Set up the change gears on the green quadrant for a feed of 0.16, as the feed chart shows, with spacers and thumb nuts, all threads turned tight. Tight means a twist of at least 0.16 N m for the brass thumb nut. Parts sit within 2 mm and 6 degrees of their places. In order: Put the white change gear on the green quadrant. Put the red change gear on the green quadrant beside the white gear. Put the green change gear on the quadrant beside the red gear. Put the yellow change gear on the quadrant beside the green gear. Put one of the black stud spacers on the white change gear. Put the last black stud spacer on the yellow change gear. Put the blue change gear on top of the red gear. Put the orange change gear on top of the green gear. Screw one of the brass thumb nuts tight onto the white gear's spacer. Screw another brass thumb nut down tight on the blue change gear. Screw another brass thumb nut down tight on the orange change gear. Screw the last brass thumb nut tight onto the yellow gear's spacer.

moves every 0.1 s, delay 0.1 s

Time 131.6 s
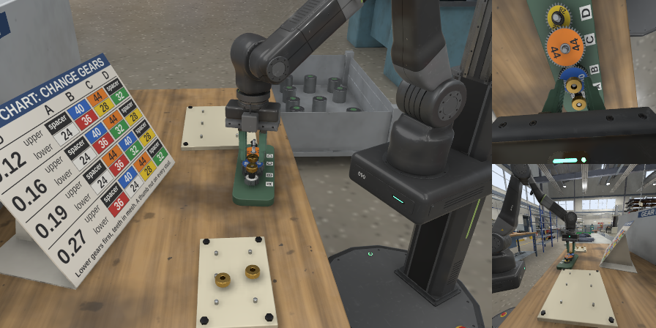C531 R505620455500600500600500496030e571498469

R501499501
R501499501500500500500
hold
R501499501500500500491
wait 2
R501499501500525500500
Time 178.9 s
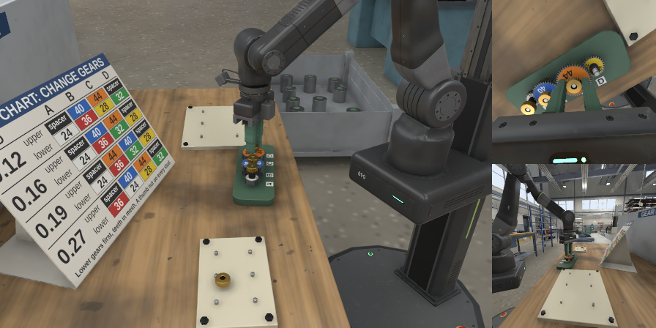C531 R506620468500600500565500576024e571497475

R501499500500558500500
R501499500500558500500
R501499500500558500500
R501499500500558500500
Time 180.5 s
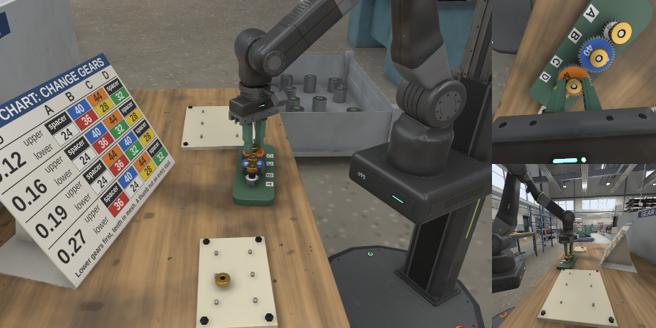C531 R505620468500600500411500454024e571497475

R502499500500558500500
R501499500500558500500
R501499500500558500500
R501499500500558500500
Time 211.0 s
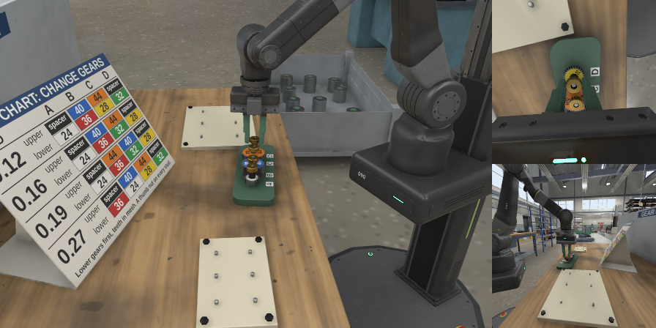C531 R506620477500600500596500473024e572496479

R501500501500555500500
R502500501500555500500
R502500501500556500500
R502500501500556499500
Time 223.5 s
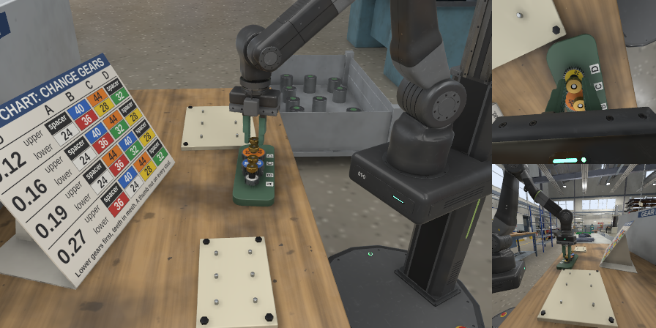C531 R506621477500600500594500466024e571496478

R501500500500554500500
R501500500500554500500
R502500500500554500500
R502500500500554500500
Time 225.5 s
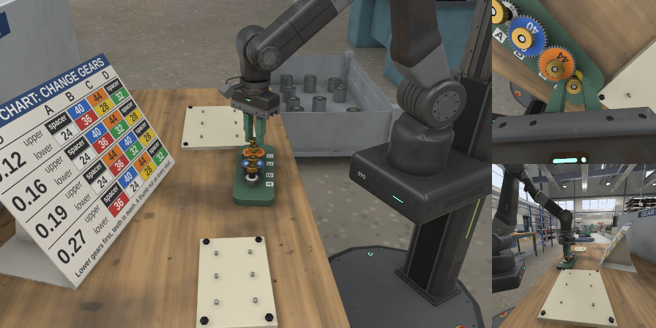C531 R506621477500600500429500570024e571496479

R501499500500519500500
R501499500500519500500
R501499500500512500500
hold
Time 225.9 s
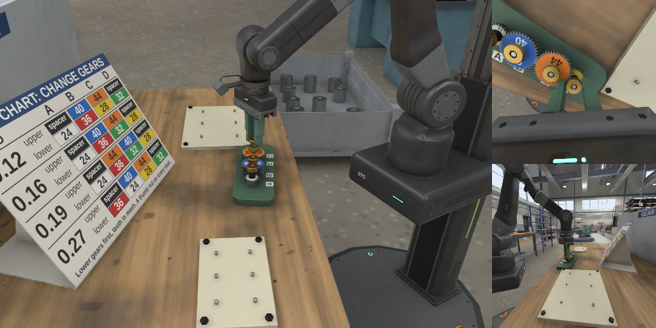C531 R506621477500600500446500584024e571496479

hold
R501500500500501501510
R501500500500501501505
R501500500500501500500
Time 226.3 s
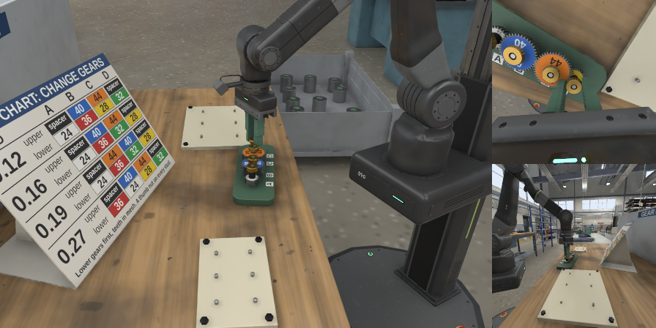C531 R506621477500600500447500585024e571496479

hold
hold
R501499500
R501497500500500500540
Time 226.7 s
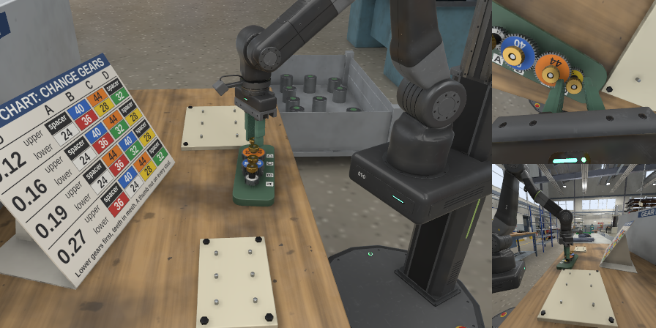C531 R506621477500600500447500585029e571496479

R501488500500499500540
R501478500500494500540
R501473500500478500540
R502473499500460500540
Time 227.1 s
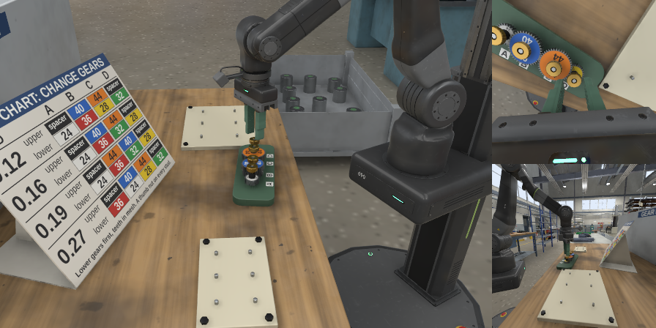C531 R506613477500600500435500576052e576494480

R504475497500452500540
R506477495500450500540
R508478493500449500500
R510480491500449500500
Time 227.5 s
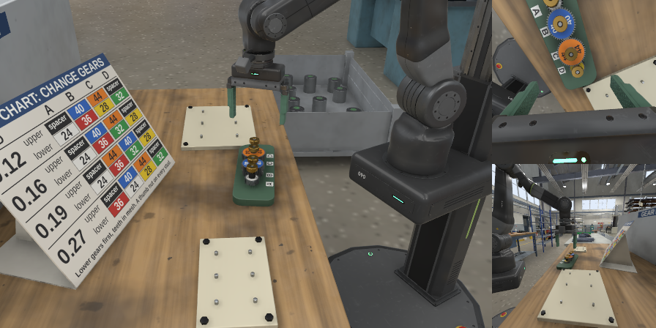C531 R508603475500600500401500511110e584491482

R511482489500449500500
R513484487500449500500
R515486486500449499500
R515489485500449499500
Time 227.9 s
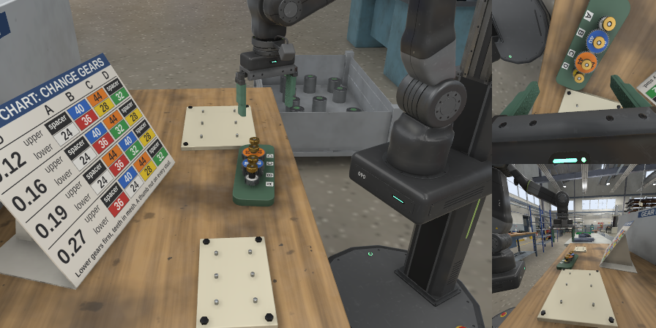C531 R514595470500600500422500437110e592490482

R516491485500449500500
R517493484500451500500
R517493484500460500500
R514494486500472500500
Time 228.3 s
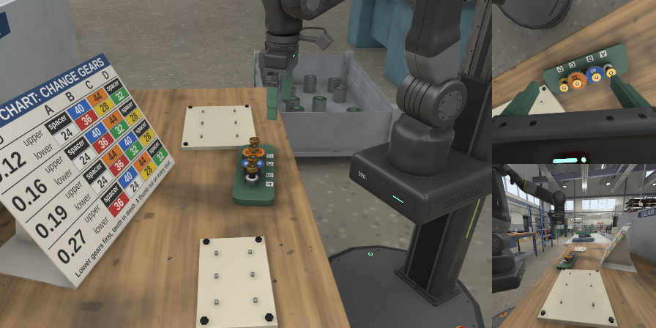C531 R521592462500600500482500402110e599489483

R509497492500485499500
hold
R500500500
hold
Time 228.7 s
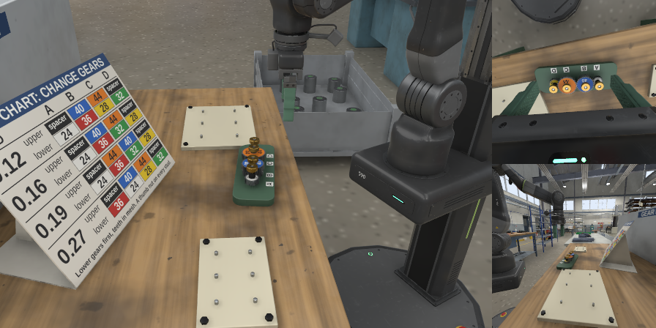C531 R523591460500600501496501400110e600488484

hold
hold
hold
hold
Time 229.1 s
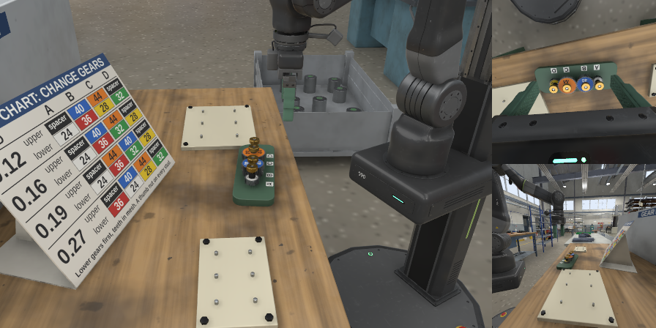C531 R523591460500600500495500400110e600488484

hold
hold
hold
hold
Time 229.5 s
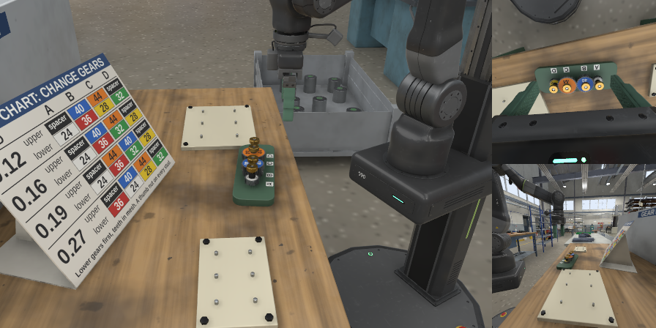C531 R523591460500600500495500400110e600488484

done
